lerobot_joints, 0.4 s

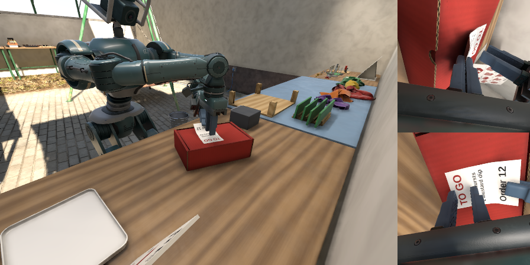R joints 92 9 -85 56 -91 96 -11, 576 -56 118, -1 -1 -100, -84 54 0, 22. L joints 90 38 -104 114 -149 35 -17, 515 -6 103, 60 -61 -51, 45 -27 85, 0. Torso joints 328. Base. Camera 867 -536 398, -51 72 -46, 81 59 3
{"right_j1.pos": 92.3, "right_j2.pos": 9.1, "right_j3.pos": -85.2, "right_j4.pos": 55.8, "right_j5.pos": -90.9, "right_j6.pos": 96.2, "right_j7.pos": -10.9, "right_grip.pos": 20, "left_j1.pos": 89.6, "left_j2.pos": 37.6, "left_j3.pos": -103.7, "left_j4.pos": 114.5, "left_j5.pos": -149.2, "left_j6.pos": 34.9, "left_j7.pos": -17.3, "left_grip.pos": 0, "t1.pos": 328.3, "forward.pos": 0.0, "left.pos": 0.0, "turn_left.pos": 0.0}

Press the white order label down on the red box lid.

{"right_j1.pos": 89.8, "right_j2.pos": 7.4, "right_j3.pos": -86.3, "right_j4.pos": 53.9, "right_j5.pos": -92.4, "right_j6.pos": 93.1, "right_j7.pos": -11.4, "right_grip.pos": 20, "left_j1.pos": 89.6, "left_j2.pos": 37.6, "left_j3.pos": -103.7, "left_j4.pos": 114.4, "left_j5.pos": -149.1, "left_j6.pos": 34.8, "left_j7.pos": -17.3, "left_grip.pos": 13, "t1.pos": 328.3, "forward.pos": 0.1, "left.pos": 0.3, "turn_left.pos": 0.0}
